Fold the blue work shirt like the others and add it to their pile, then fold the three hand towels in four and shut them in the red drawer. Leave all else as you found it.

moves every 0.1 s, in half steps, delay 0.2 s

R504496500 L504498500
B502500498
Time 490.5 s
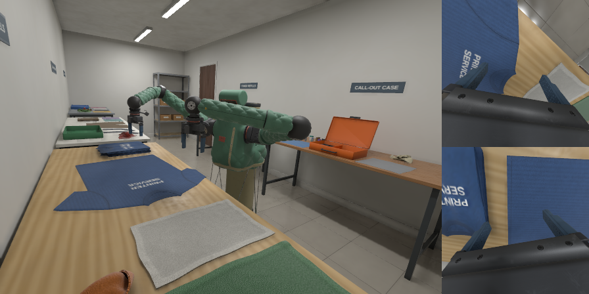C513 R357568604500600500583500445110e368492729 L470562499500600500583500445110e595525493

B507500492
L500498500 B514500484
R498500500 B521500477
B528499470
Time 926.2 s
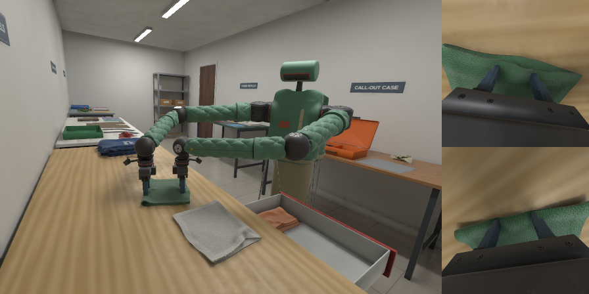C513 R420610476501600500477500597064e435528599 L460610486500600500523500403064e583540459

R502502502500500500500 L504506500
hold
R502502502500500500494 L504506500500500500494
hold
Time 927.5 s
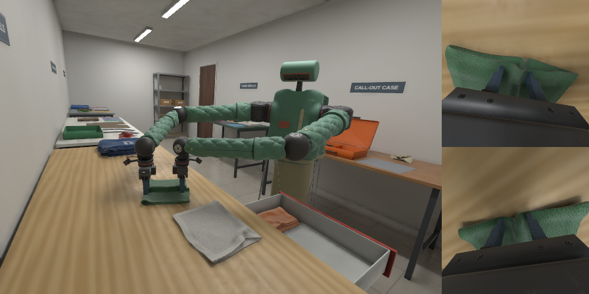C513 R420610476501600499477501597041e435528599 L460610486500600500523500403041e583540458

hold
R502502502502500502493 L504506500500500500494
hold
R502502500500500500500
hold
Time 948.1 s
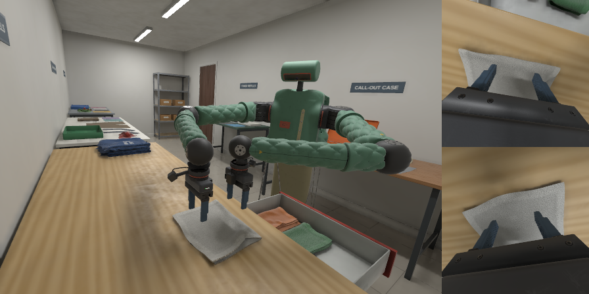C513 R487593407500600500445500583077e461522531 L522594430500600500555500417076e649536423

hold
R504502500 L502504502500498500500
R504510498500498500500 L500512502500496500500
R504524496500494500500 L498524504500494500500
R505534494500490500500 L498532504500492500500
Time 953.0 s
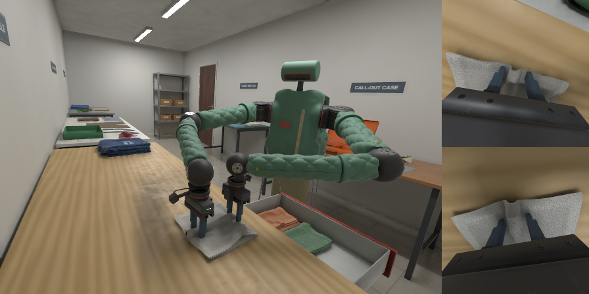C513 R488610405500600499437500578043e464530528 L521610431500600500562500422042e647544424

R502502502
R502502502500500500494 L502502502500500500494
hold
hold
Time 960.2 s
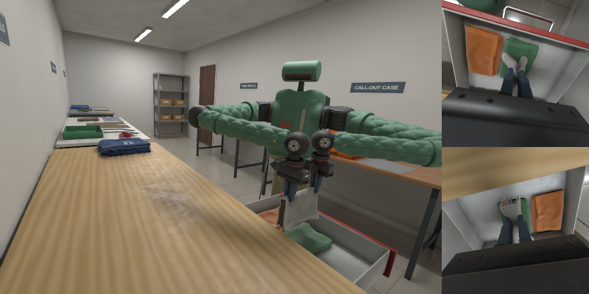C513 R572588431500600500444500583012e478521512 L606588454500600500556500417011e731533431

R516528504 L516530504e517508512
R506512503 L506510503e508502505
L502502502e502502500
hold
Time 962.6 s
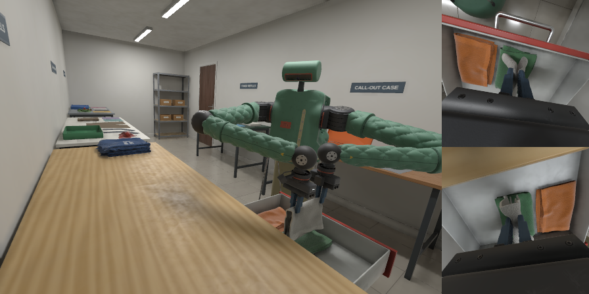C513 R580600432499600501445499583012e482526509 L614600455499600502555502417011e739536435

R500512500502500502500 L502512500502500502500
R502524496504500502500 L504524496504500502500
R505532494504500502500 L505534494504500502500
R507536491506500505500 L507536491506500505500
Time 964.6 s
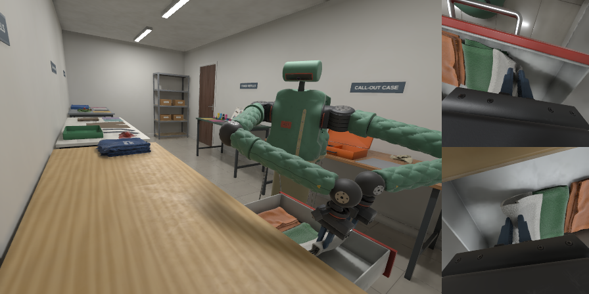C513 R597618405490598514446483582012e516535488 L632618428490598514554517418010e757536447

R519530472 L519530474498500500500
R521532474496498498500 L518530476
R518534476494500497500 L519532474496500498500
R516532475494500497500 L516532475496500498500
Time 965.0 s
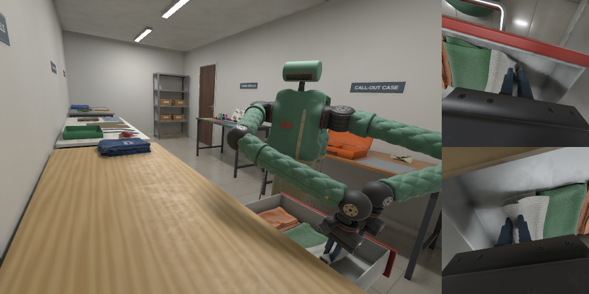C513 R602625399490599514446483582012e525539486 L636625422490599514554517418010e758537448

R514532475 L516534475496500498500
R516534477496500498500 L516534477496500498500
R514530481 L516532481
R509524487496500500500 L509522487
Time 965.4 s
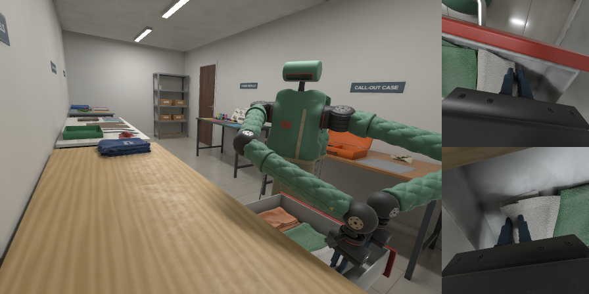C513 R605632393492599512445486583012e533545484 L640633416492599512555514417010e758539449

R507514493496498500500 L507514493498500500500
R500504496
hold
L500498502
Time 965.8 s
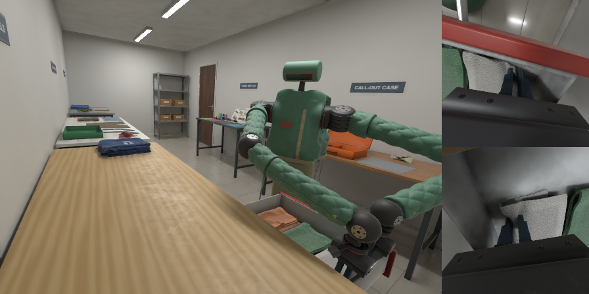C513 R607637390493599510445488583012e538548484 L642637413492599511555513417011e758541449

hold
hold
R500502502e524506496 L500502502
R500506502e527506494 L502506502
R502506498498500498500e526512496 L502508500498500498500
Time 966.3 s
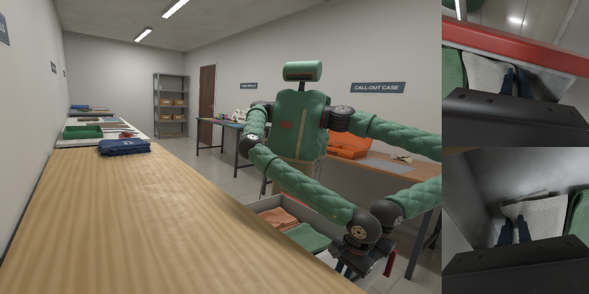C513 R607638390493599510445488583012e538548484 L642638413492599510555513417011e758541449

R504504496496500498500 L504506496496500496500
R504502496494500497500 L505504494496500496500
R504500496494500497500 L507504495496500496500
R502500496496500498494
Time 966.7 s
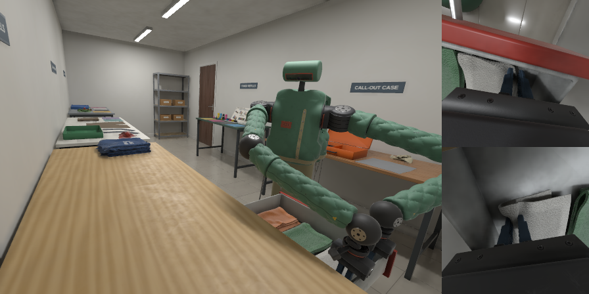C513 R608639389493599509445489583012e539548484 L642639412493599509555511417011e758541448

R502500498498500498494
R500498502498500498494
hold
hold
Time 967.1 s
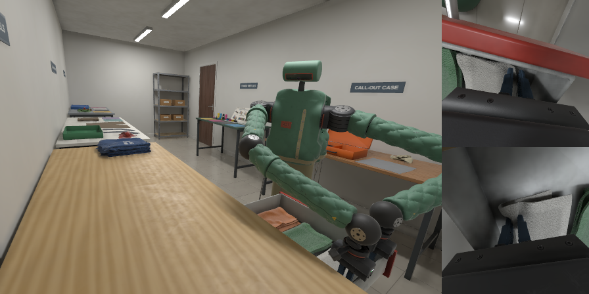C513 R608639388495600507445491583011e539549484 L643639412494600508555510417011e757541448

R500500502
hold
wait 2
R498496504492500495516 L502498502491500493516
R497492506485500491518 L500494504483500488517
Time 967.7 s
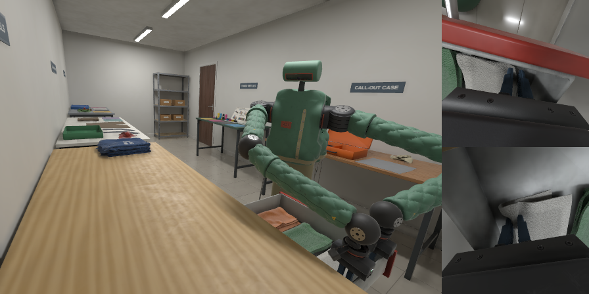C513 R608639388495600507445492583011e539549484 L643639412494600508555510417011e757541448

R498486504485500491500 L500488504483500488500
R502478500489500493514 L502482500487500491521
R504466496489500491500 L506468497487500491500
R504454496487500491505 L505454494487500491526e493486491
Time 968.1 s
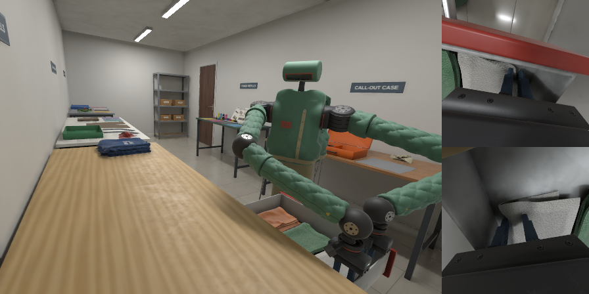C513 R608638389500600498445502583032e532549486 L643638412500600499555499417011e757541448

R498446502489500493500 L498446500489498493500e495482491
R493442507492500495509 L491442505492500495509
R487444515498500498500 L487444515498500498500
R482448520504500502508e490478499 L482448520504500502508
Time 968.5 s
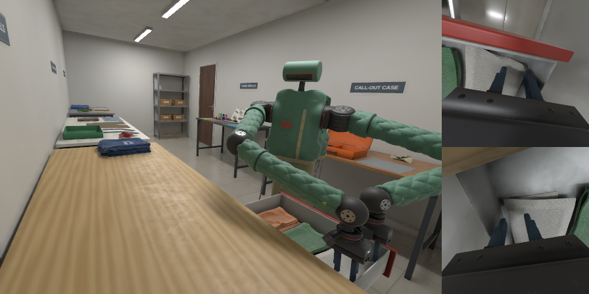C513 R608629388506599490445511583045e525546487 L643629411506599491555489417045e757538447

R480448524506500503500e490472497 L478448522506500505500
R475448526506500505508 L475448526506500503508
R473446528506500505500 L473448528506500503500
R473448528508500503506 L471448527506500505507
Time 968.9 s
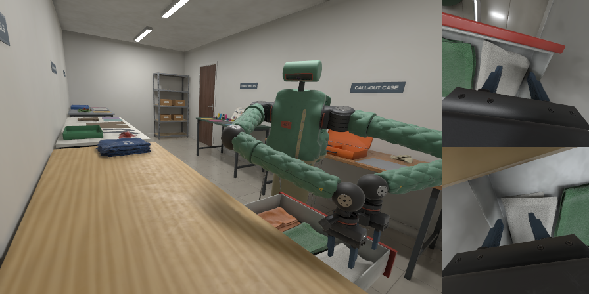C513 R605618392505600492445509583061e519539488 L639618415504600493555492417061e757535447

R471450527506500503500 L471450527506500505500
R471452527506500503506 L471452525506500503505
R471452527506500505500 L471452525506500503500
R474454524e488476503 L473456526504500502500e483492486
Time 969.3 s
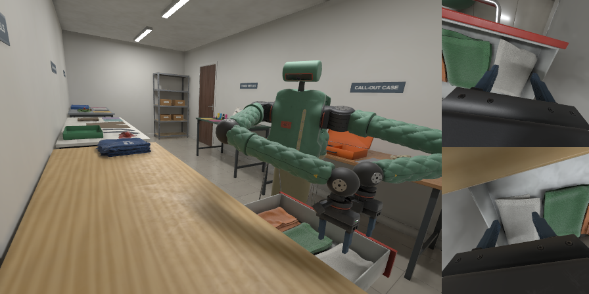C513 R599608397502600496445504583074e512533490 L633608420501600497555497417074e755534445

R480466518504500502500 L478466520502500502500e481492486
R487478513 L487478513
R493488507 L493488507502500500500
R498492504500500500503 L498494504502500500503
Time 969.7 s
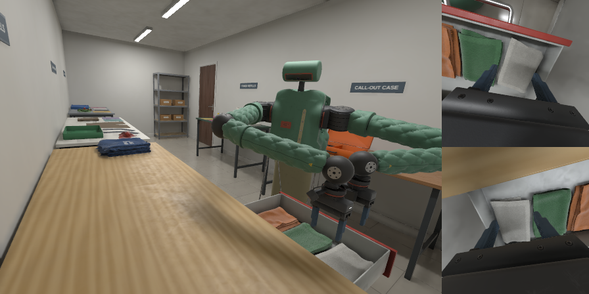C513 R594600401500600499445500584074e507527492 L629600424500600499555499417074e753531443

R500498504
hold
hold
hold
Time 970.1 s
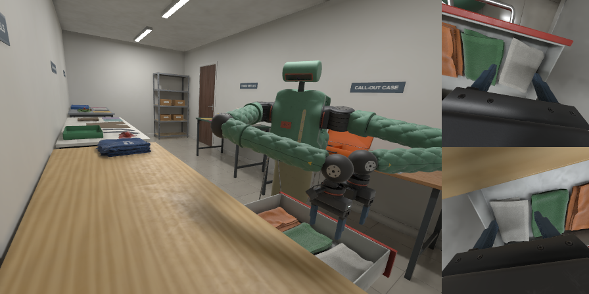C513 R594599401500600500445500584077e506526492 L628599424500600500555500417077e752531443

hold
R499504506498500500495 L501504506498500500495
R501514510496500498484 L503514508496500498484
R502528518494500495500 L505528515492500495500
R502540524492500495480 L504540518491500493486
R499548528491500493500e485536513 L504548520489500493500
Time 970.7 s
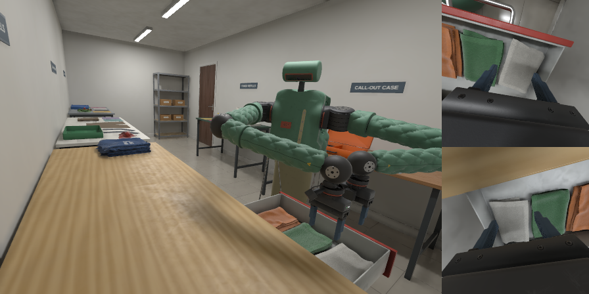C513 R594601402500600499445501584069e505527493 L629601425500600499555499417062e752532443

R501552528489500493488 L506552521489500493488
R504552526489500493500 L508552523489500493500
R504556526491500493496 L508552521489500493496
R504554520493498493500 L507554515489500493500
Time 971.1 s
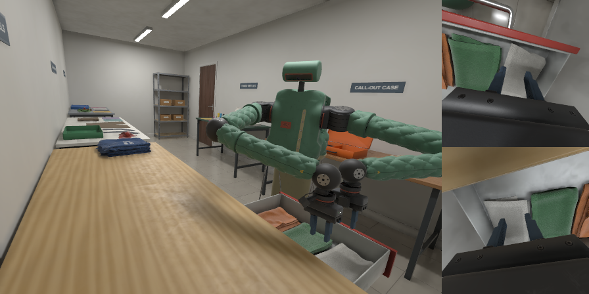C513 R594611407505600492445509583037e500533497 L630611429505599492555490417036e751536442

R504556516492500495500 L507556511491500493497e481520492
R505556511492500495500 L507554509492500495500e480520494
R505550507494500495500 L506548505492500495500
R504540504496500498500 L504540504494500495500
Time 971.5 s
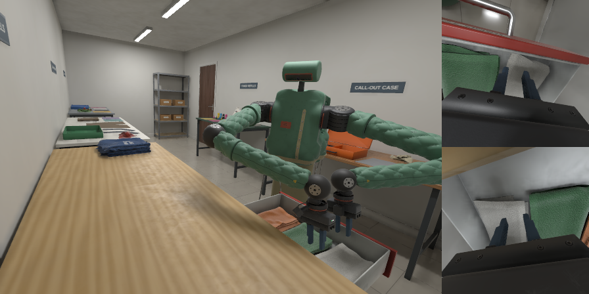C513 R595624411509599486446517582033e497542500 L632624432511598484554481418029e748541442

R502520502496500500500 L502522502496500498500
R502508502 L502508502
hold
L500498504
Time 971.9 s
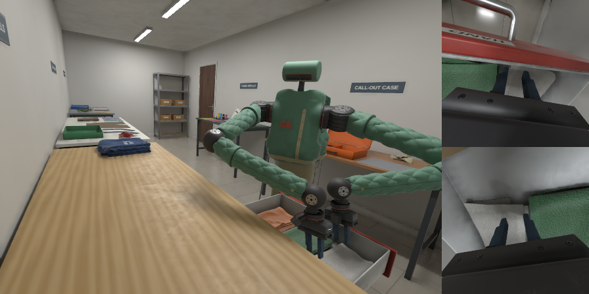C513 R596633412511598483446520582033e497548502 L632632432513597480554476419029e746544441

hold
R500498502
R500502502 L500500502
R500506502 L500506502
R500514502 L500514502
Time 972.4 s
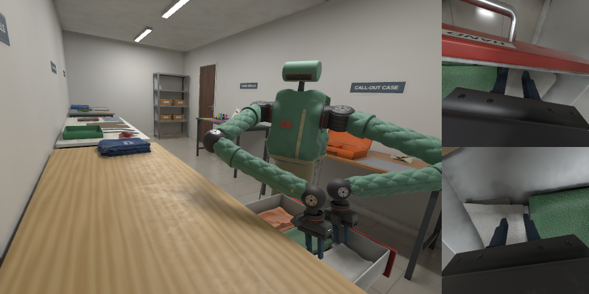C513 R596633412511598482446521582033e497548502 L633633432513597480554476419029e746544441

R500520504 L500522502
R498524504 L500524502
R498524502e512516497 L498524502
R500518502 L498516502
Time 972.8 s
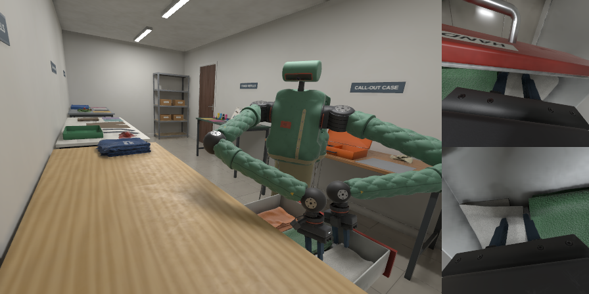C513 R596636412511598482446521582033e498550502 L633636432513597480554476419029e746546441

R500510502500500500497 L500510502
R500506504 L500504502
hold
hold
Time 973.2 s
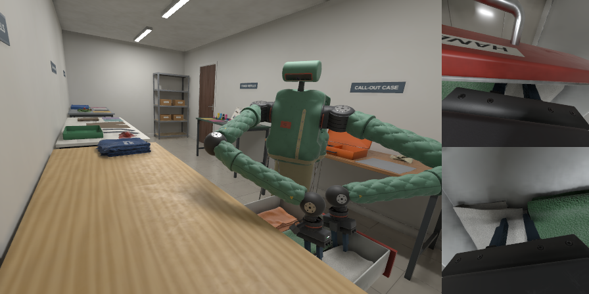C513 R596640412511598482446521581033e498551502 L633640432513597480554476419030e745548441

L500500502
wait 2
R500506502494500495500 L500502502498500500500
R500506502489500491496 L500502502496500498496
R500504502489500491500
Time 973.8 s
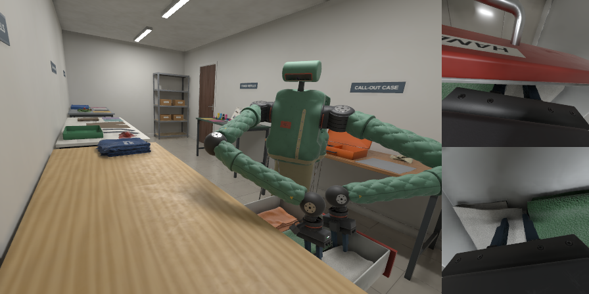C513 R596640412511598482446521581030e499552502 L633640432513597479554476419030e745548441

R500504500491500493496 L502500500498500498492
R502504498492500495500 L504502498496500498500
R502504496492500495495 L504502498496500498495
R502504496492500495500 L502500498496500498500
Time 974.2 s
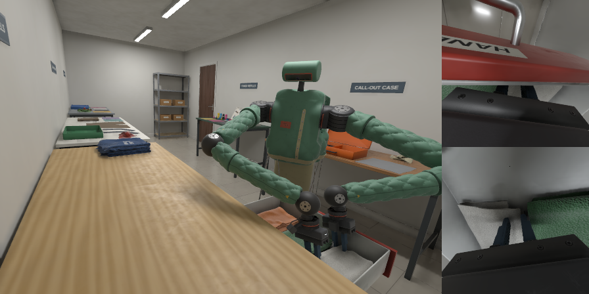C513 R596640412517595475447530579023e495554505 L633640432515596477553472420022e744548441

R502502498492500495491 L502500498496500498490
R504502498496500498491 L504500496498500498491
R504500496498500498495 L506502497500500498495
R504500496500500500495 L504502496502500500495
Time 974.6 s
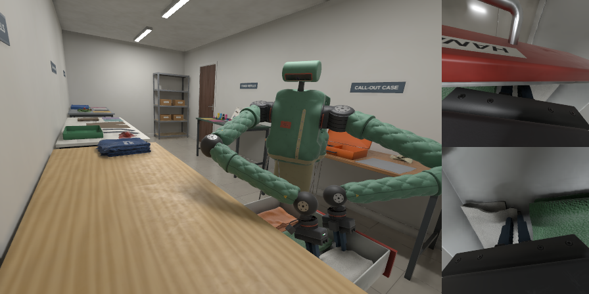C513 R597640411519593470448536578010e494555506 L633640431516595474553469421010e743549441

hold
hold
L502502502
R498500502498500500490
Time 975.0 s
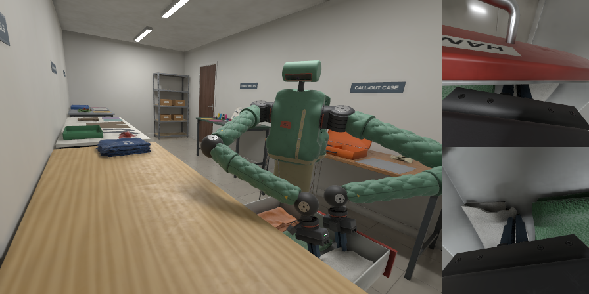C513 R598640410520593470448536578005e494556506 L633640430516595474552470420007e744548441

hold
hold
hold
R500494500 L504498500
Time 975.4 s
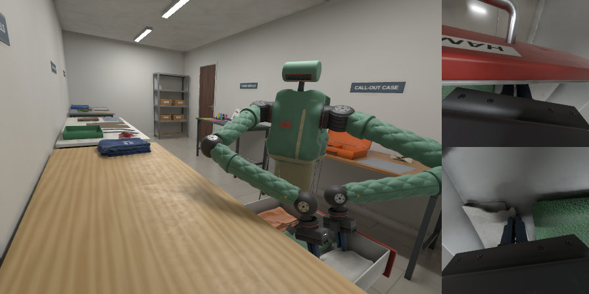C513 R598640410520593469448537578004e494556506 L633640430516595474552470420007e744548441

R500488498502500502500 L504490500
R502478496 L504480496
R505468492504500502500 L505470494e498482496
R507462491504500502500 L505464492502500500490e504482498
R507462487506500505500 L507462489e510482501
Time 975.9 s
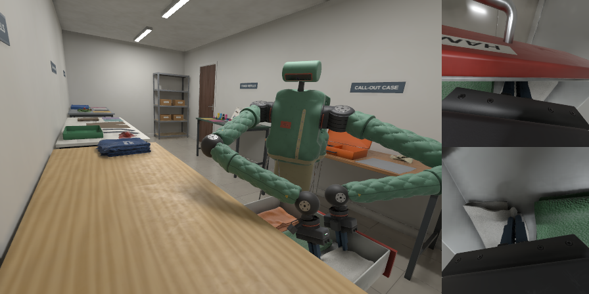C513 R598638409519594470448535578004e495555506 L634638430516595474553470420006e745547441

R507466485506500505500 L509466487504500502500
R510466483508500505500 L510466483504498504500
R512470483508500505500 L510470483506500503500
R510472483508500505500 L509472485506500503500
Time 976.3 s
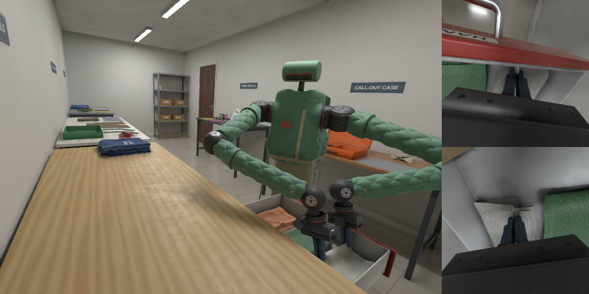C513 R600631406517595474447531579004e498550502 L636631427515596476553472420005e748543442

R507476489506500505500e530486479 L507478491
R503482494e524492484 L505484494
R502490498e517498490 L502490500
Re513508495
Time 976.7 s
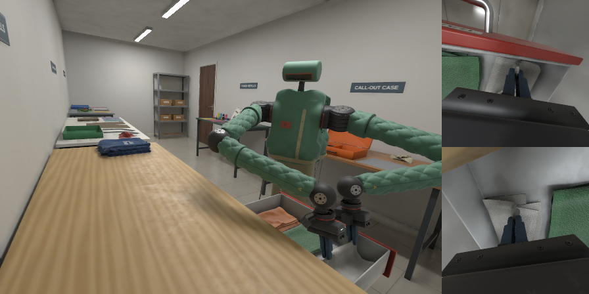C513 R602627402514597479446525581004e503546497 L637627423513597479554475419005e751540444

hold
hold
R498498502 L498502504
R496500502 L495508506498500498500
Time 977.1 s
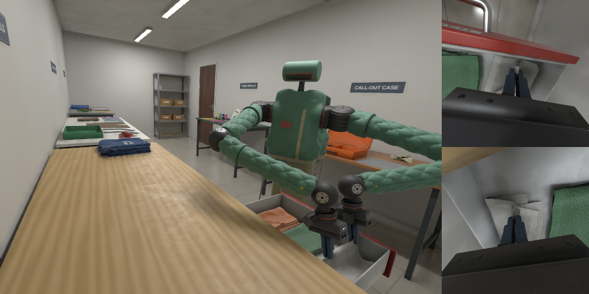C513 R602625402513597480446525581004e503545497 L638625423513597479554475419005e752539444

R494502499498500500500 L491516507494500495500
R494502497496500498500 L487524509492500495500
R494504495496500498500 L487528511492500495500
R494506495496500498500 L487530513490500495500
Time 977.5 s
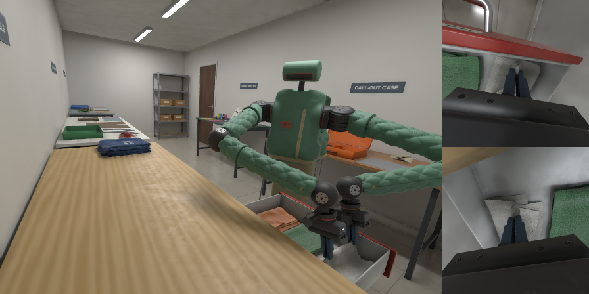C513 R602626401514597479446525581004e503545497 L637627423515596478553473420005e750540443

R494506497494500497500 L489528513491500493500
R496504500494502497500 L491528511491500493500
R496502502496502498500 L493520509
R496500502496500498500 L497514508496500496500
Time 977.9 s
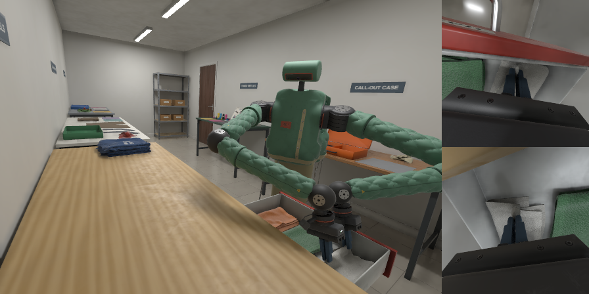C513 R601628400516596476447528580004e502547498 L634634425518594472552466421005e744545440

hold
R498496500
hold
hold
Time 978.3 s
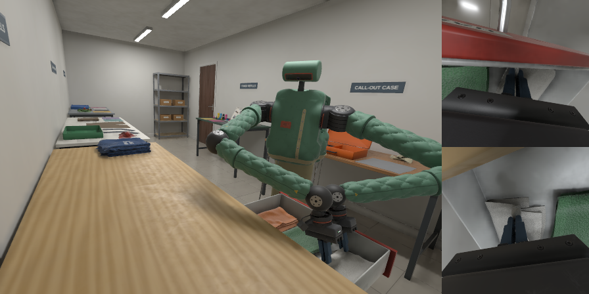C513 R601629400517595474447531579004e501549499 L633637426520593469551463423005e741548439

R496498504
R495502506 L500500502
R495508512496500500500
R495514516496500498500 L500498502
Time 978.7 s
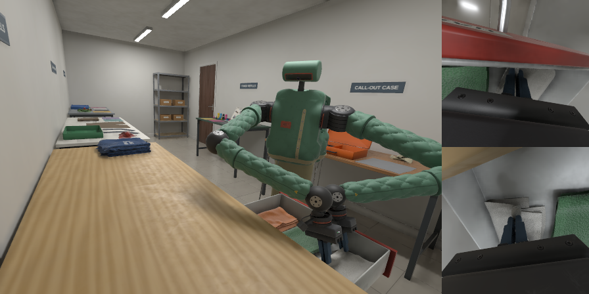C513 R600629401517595474447531579004e501549499 L633637426520593469551463423005e741548439

R494518520494500495500 L500498500
R496520520 L498498500
R496522520496500498500 L498498500e493494493
R496522516496500498500 L498496500e493494493
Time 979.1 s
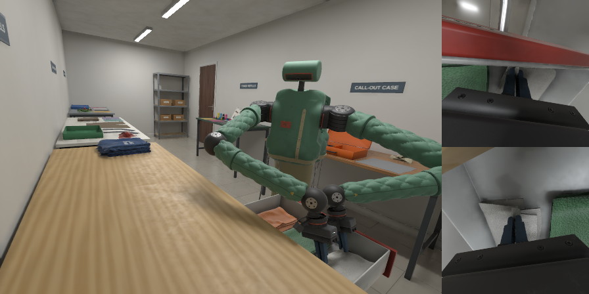C513 R599633404519594471448535578004e498551502 L633638426521593469551463423005e741548439

R493520511496500498500e499516506 L494496497e492502495
R489514505 L492498497
R488506499 L492498497
R492502499 L494498497
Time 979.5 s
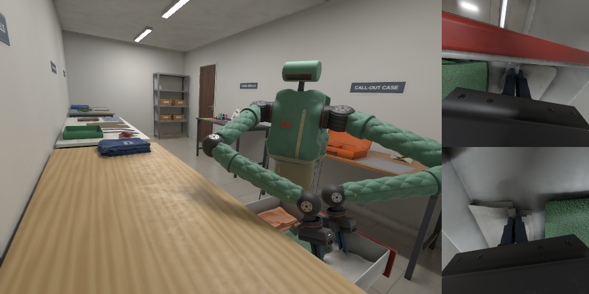C513 R599638406520593469448537577004e496554504 L632637426521593469551463423005e740547439

R496498500 L496498500
hold
hold
hold
R498492502498500500520 L500494502500500500519
